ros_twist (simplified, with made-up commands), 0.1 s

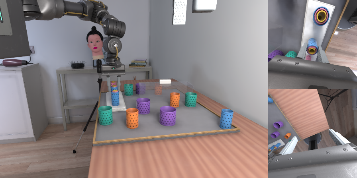R 574 -137 1134, 0 0 -100, 0 -100 0, 110. L 368 408 874, 0 0 -100, -98 -22 0, 34. Camera 517 -375 1094, -6 96 -27, 100 6 -1

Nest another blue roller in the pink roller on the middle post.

right_twist: {linear: {x: 0.000, y: 0.000, z: 0.000}, angular: {x: 0.00, y: 0.00, z: 0.00}}
right_gripper: {position: 0.110}
left_twist: {linear: {x: 0.003, y: 0.000, z: 0.003}, angular: {x: 0.00, y: 0.00, z: 0.00}}
left_gripper: {position: 0.050}
